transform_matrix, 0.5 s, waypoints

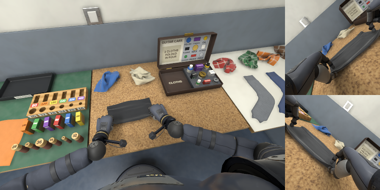R 446 -108 25, 37 13 -92, 87 31 39, 4, tips 15 34 124, 16 60 125, 6 44 71, -10 40 64, -21 39 58. L 420 120 26, 39 -4 -92, -91 10 -39, 4, tips 15 -34 124, 16 -60 125, 6 -45 72, -10 -40 63, -22 -39 56. Base. Head -8 55. Camera 122 -10 691, 57 -8 -82, -14 -99 0
right matrix: -0.334 0.868 0.368 0.446 0.943 0.307 0.130 -0.108 0.000 0.390 -0.921 0.025; gripper: 0.004; thumb: 0.015 0.034 0.124; index: 0.016 0.060 0.125; middle: 0.006 0.044 0.071; ring: -0.010 0.040 0.064; little: -0.021 0.039 0.058
left matrix: -0.108 -0.915 0.390 0.420 -0.994 0.098 -0.045 0.120 0.003 -0.393 -0.920 0.026; gripper: 0.004; thumb: 0.015 -0.034 0.124; index: 0.016 -0.060 0.125; middle: 0.006 -0.045 0.072; ring: -0.010 -0.040 0.063; little: -0.022 -0.039 0.056
base: 0.000 0.000 0.000
head: -0.140 0.958

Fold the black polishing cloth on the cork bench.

right matrix: -0.334 0.884 0.327 0.446 0.943 0.313 0.117 -0.108 0.001 0.347 -0.938 0.034; gripper: 0.016; thumb: 0.015 0.025 0.124; index: 0.015 0.069 0.125; middle: 0.006 0.044 0.074; ring: -0.010 0.040 0.066; little: -0.021 0.039 0.060
left matrix: -0.109 -0.933 0.344 0.420 -0.994 0.102 -0.039 0.120 0.001 -0.346 -0.938 0.035; gripper: 0.016; thumb: 0.015 -0.024 0.124; index: 0.015 -0.068 0.125; middle: 0.006 -0.043 0.074; ring: -0.010 -0.040 0.066; little: -0.021 -0.040 0.059
head: -0.143 0.957
